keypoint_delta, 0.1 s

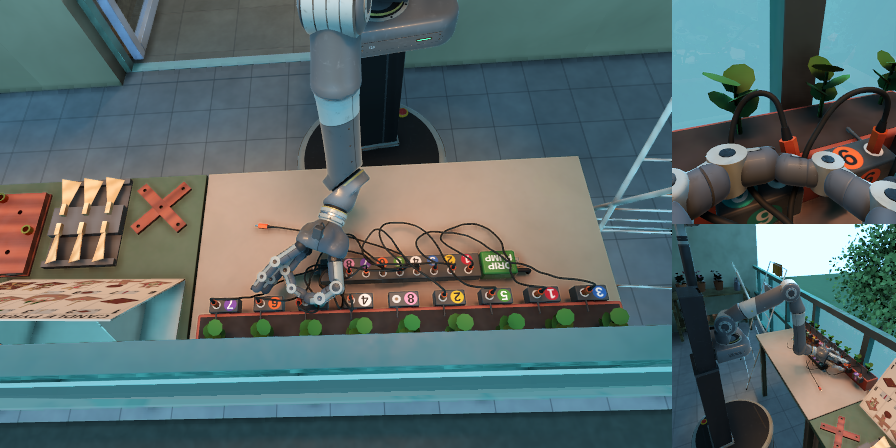R -131 904 239, -36 24 -90, -93 1 37, 0, tips 0 -15 160, 30 94 176, 0 2 156, -30 94 177. Base. Camera 1009, -6 91 41, 100 7 0

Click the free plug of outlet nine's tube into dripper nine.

R500507500500500500500500500t500520486i500500501m500479486r500500500 B500500500
